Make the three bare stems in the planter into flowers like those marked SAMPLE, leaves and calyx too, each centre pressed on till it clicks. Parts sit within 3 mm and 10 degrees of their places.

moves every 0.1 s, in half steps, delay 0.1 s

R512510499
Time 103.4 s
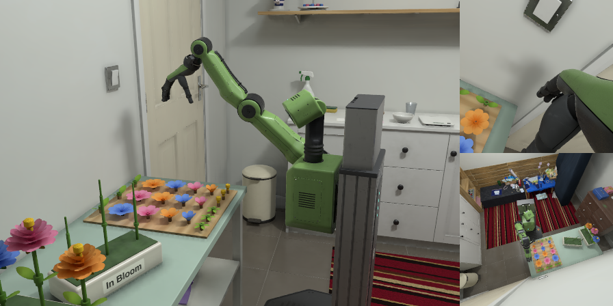C517 R447570643500600500409500541096t515488623i521606624m504606625r487607622e521576631

R512508499
R512502499e497496504
R512492497e495488505
R510482497e495478505
R510476497e497470504
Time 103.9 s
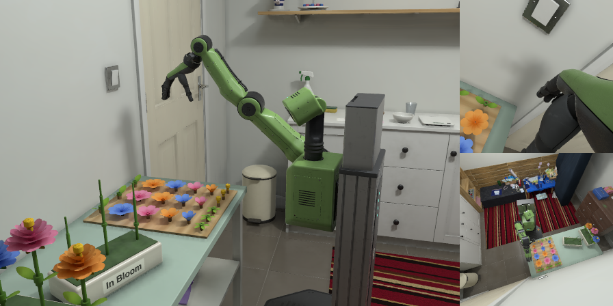C517 R447567643500600500409500541096t515488623i521606624m504606625r487607622e521573631

R512466499e498460502
R512458499e504450501
R512450499e510442499
R512450499e508444499
R510458499e500454502
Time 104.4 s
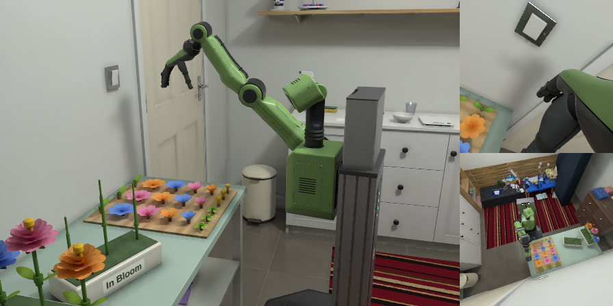C517 R447555643500600500409499541096t515488623i521606624m504606625r487607622e522562631

R510460499e497456504
R510464497e497458504
R512462497e497458504
R512462497e495458505
R510462499e497458504
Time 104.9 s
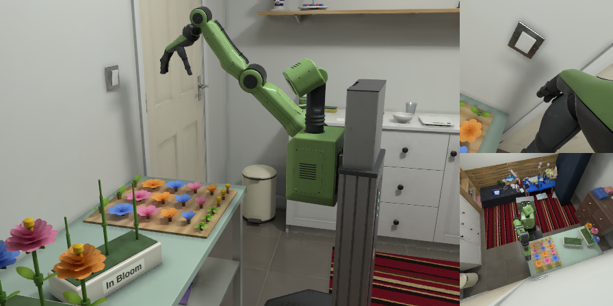C517 R447541643499600501409499541096t515488623i521606624m504606625r487607622e522546630

R510462499e497458504
R512462499e497458504
R514458498e499454504
R512458499e499454504
R512460497e499456504
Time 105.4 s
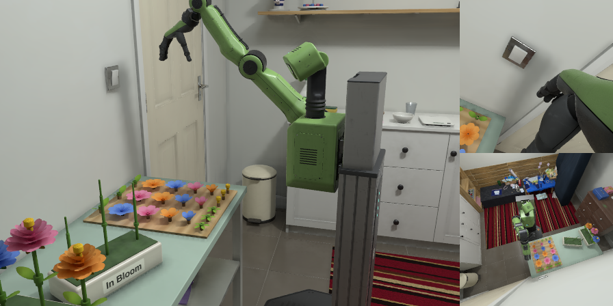C517 R447528643499600501409499541096t515488623i521606624m504606625r487607622e523533630

R512464497e495460505
R512464497e497458504
R512462499e497456504
R514462498e497458504
R514462498e497458504
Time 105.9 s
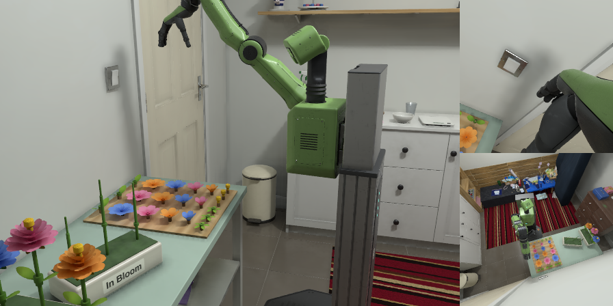C517 R446517643499600501409499541096t515488623i521606624m504606625r487607622e523524630

R512464499e497458504
R512464499e497458504
R514466496e495460505
R514470496e489466507
R514478496e483476510
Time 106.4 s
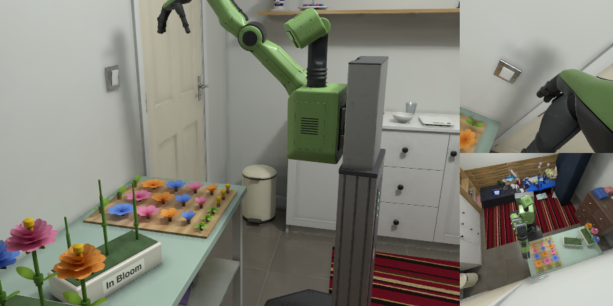C517 R446504643500600500409500541096t515488623i521606624m504606625r487607622e522509630

R514488498e489484509
R514500498e495492507
hold
hold
R516512498
hold
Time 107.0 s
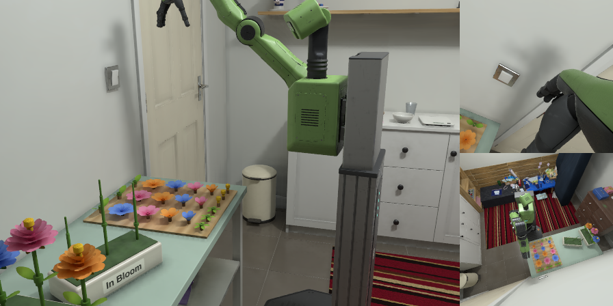C517 R446501643500600500409500541096t515488623i521606624m504606625r487607622e521507631

hold
R511520505498502502500
R501528512496504502500
R491540525493506505500
R484552536491508505500
R478566549487512506500
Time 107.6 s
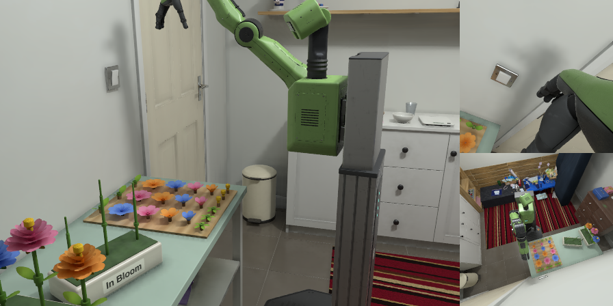C517 R443504647498600496410500543096t515488623i521606624m504606625r487607622e516513635

R473578556485516508500
R475586560485518508500
R477592561485518508500
R483594559487518508500
R489596558487520508500
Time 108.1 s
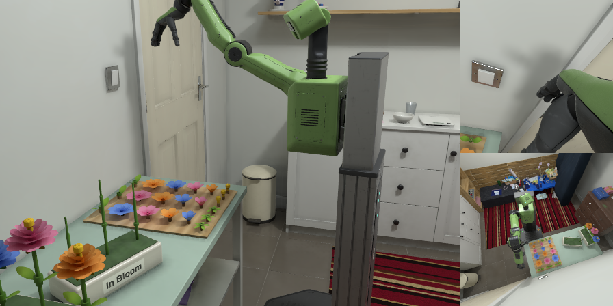C517 R435521661491598485416501554096t515488623i521606624m504606625r487607622e509529645

R495596555489520505500
R501596554489520505500
R507598554491520505500
R512598551493520505500
R518598548493520505500
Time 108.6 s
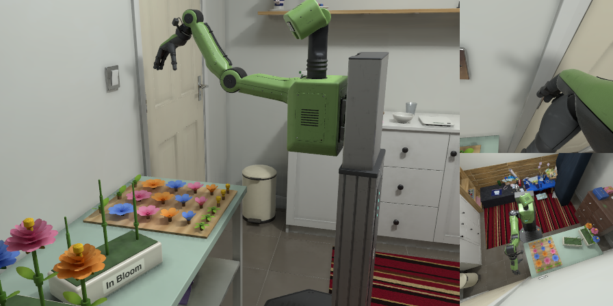C517 R432545676482596477427503568096t515488623i521606624m504606625r487607622e505555654

R524598545495520505500
R531598542495520505500
R539598539496520502500
R545598537496520502500
R550598532498518502500
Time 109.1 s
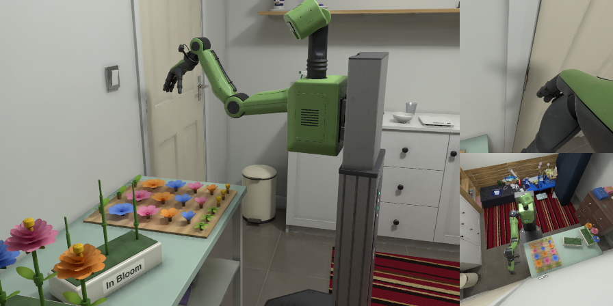C517 R438573688473594477441504581096t515488623i521606624m504606625r487607622e512587661

R558594527500518504500
R563592524500518504500
R567584518500516502500
R566576512502514500500
R559562507502510502500
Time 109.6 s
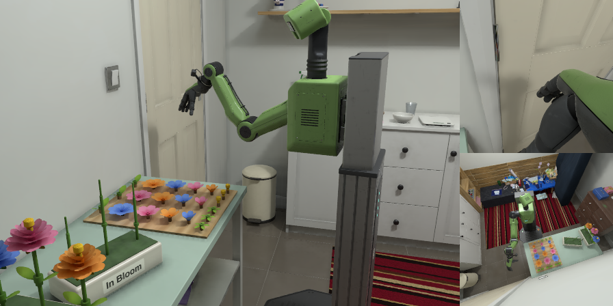C517 R452596694467593482455502589096t515488623i521606624m504606625r487607622e526610663

R551550504502508502500
R537534503502506500500
R527522503
R516510502500502500500
hold
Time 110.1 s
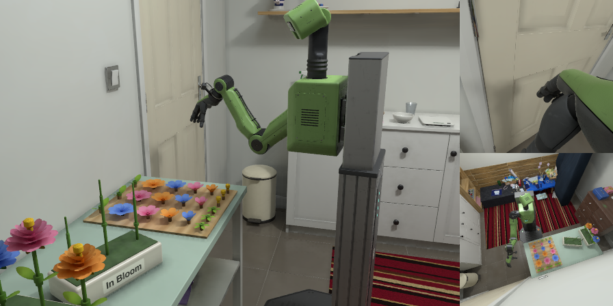C517 R461605694465593485460500592096t515488623i521606624m504606625r487607622e533618663

R506500503
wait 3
R508500503
hold
R508500503
R508500503500500500500
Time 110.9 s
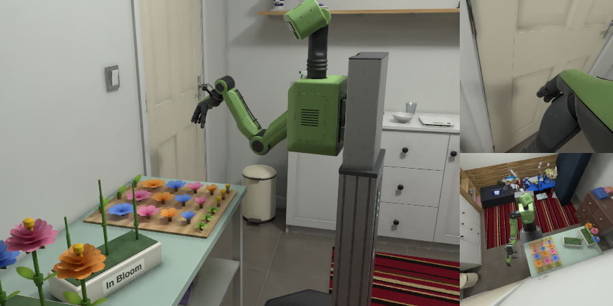C517 R462606694465593485461500592096t515488623i521606624m504606625r487607622e534619663

hold
hold
B500500501
B500500507
B500500518
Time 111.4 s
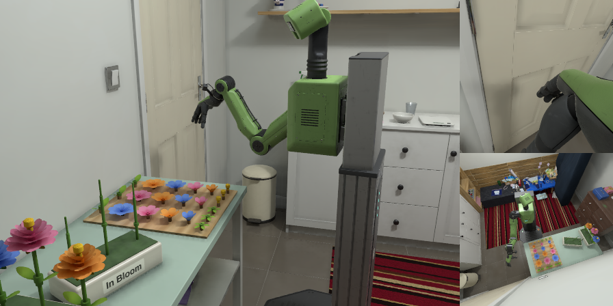C517 R461606694466593485460500592096t515488623i521606624m504606625r487607622e534619663

R504500501 B500500532
B500500545
B500500556
R504500501 B500500565
B499500573
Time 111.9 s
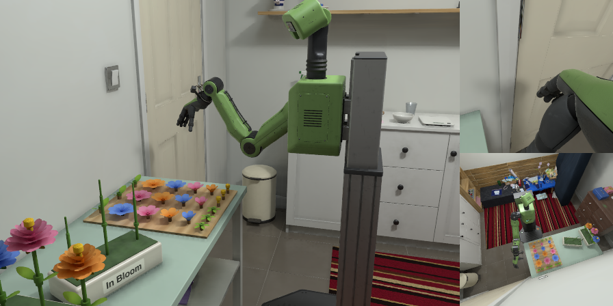C517 R443606673468593480446500584096t515488623i521606624m504606625r487607622e520619654

R502500500500498500500 B497499579
B498499581
B500499582
B501499582
B501499579
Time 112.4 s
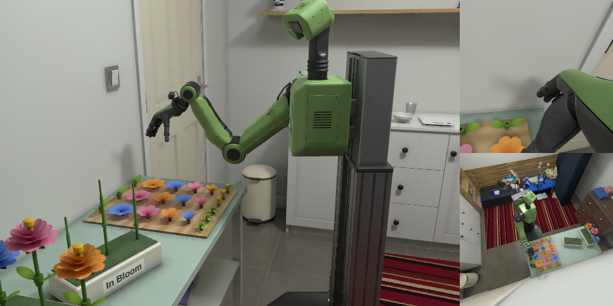C517 R425605633475593472426500567096t515488623i521606624m504606625r487607622e505619637

B501499574
B501499566
R505500507 B501499557
B501499547
B500499535
